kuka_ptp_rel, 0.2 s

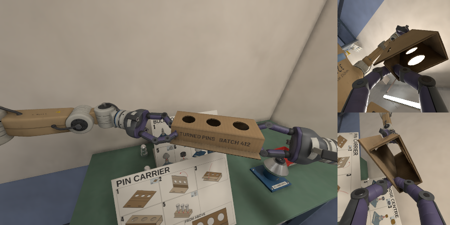R joints 86 55 -91 100 -1 41 114, 437 -98 400, 6 100 -3, 50 0 86, 0, tips 0 -8 146, 0 7 147. L joints 98 64 -107 115 9 41 -34, 363 106 419, -2 -100 -1, 85 -3 52, 0, tips 0 6 146, 0 -9 146. Torso joints 584. Base. Head 19 29. Camera 103 30 630, 82 29 -49, 33 -94 0

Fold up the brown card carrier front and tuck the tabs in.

R: PTP_REL {A1 -0.12, A2 0.25, A3 0.50, A4 0.38, A5 -0.65, A6 -0.19, A7 2.27}
L: PTP_REL {A1 -0.12, A2 -0.35, A3 -0.17, A4 -0.58, A5 0.13, A6 0.55, A7 -1.96}
